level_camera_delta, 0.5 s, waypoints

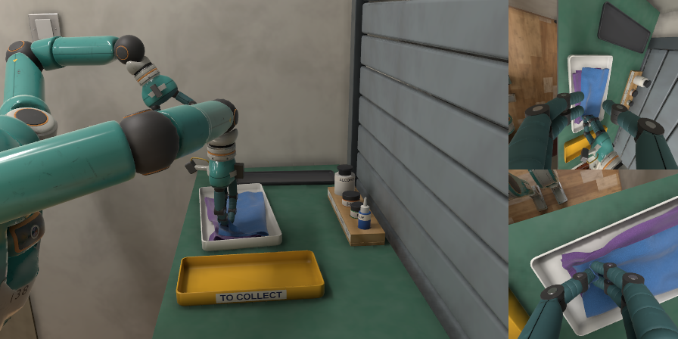R -78 435 996, -1 99 10, 21 -10 97, 0, tips 0 -5 147, 12 5 147, -12 6 148. L -180 279 1196, 54 84 -9, 84 -53 12, 26, tips 0 22 145, 12 -21 147, -12 -21 147. Base. Camera 477, -1 31 95, 100 3 0

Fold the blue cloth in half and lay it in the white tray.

R499501488517493500501t500512495i500491497m500491496 L500500500500500500501t500500500i500500500m500500500 B500500500
